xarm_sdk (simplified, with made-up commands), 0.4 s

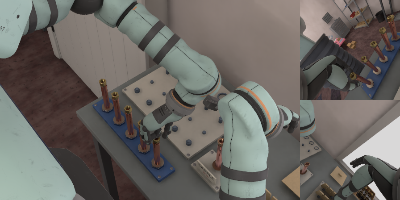R 449 -131 269, 0 0 -100, 100 0 0, 81, tips 13 -10 103, 18 89 104, 3 90 105. L 347 87 117, 1 1 -100, 97 -25 0, 17, tips 13 -19 105, 13 -59 106, 5 -37 58. Base. Camera 2 -404 998, 35 52 -78, 79 -61 -4
right.set_servo_cartesian([448.8, -131.5, 268.7, -179.8, 0.0, 90.0])
right.set_gripper_position(850)
right.move_thumb(12.6, -10.3, 103.3)
right.move_index(17.8, 89.0, 104.3)
right.move_middle(3.4, 89.6, 105.3)
left.set_servo_cartesian([346.7, 87.5, 117.2, 179.7, -0.4, 75.8])
left.set_gripper_position(175)
left.move_thumb(12.9, -18.9, 104.5)
left.move_index(12.9, -59.2, 105.7)
left.move_middle(5.2, -37.0, 58.2)
base.move(0.0, 0.0, 0.0)

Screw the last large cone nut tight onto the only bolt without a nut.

right.set_servo_cartesian([448.7, -130.8, 268.8, -179.9, 0.1, 90.0])
left.set_servo_cartesian([347.0, 89.0, 116.4, 179.9, 0.2, 123.4])
left.set_gripper_position(165)
left.move_thumb(12.9, -19.9, 104.5)
left.move_index(12.6, -58.8, 105.7)
left.move_middle(5.2, -36.6, 62.1)
